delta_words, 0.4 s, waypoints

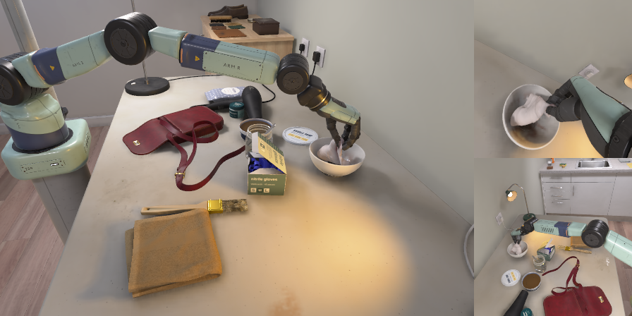R 278 390 661, 18 98 -1, 98 -18 -7, 0, tips 15 40 125, 22 52 126, 4 51 125, -13 47 121, -27 49 109. Camera 497, 0 56 83, 100 0 0

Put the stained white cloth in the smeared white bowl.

R right 2 down 52 away 9 ccw 1 tipleft 2t502520492i498487495m500496498r500500500l500500500
